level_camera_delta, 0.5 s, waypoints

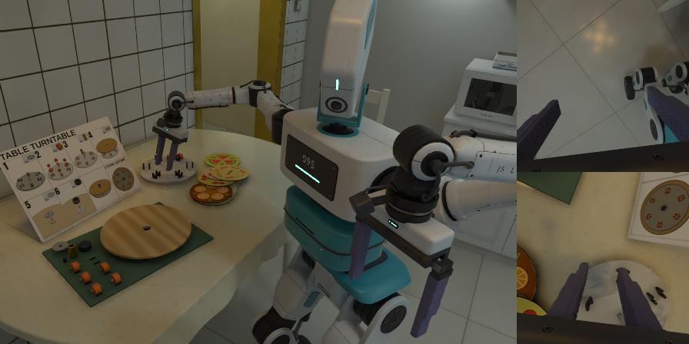R -330 721 1396, -23 97 -4, -86 -19 47, 43. L 227 478 490, 0 100 0, -50 0 87, 128. Base. Camera 820, 2 47 88, 100 -5 0

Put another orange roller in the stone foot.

R483500317482509501500 L500500500500500500500 B500500500
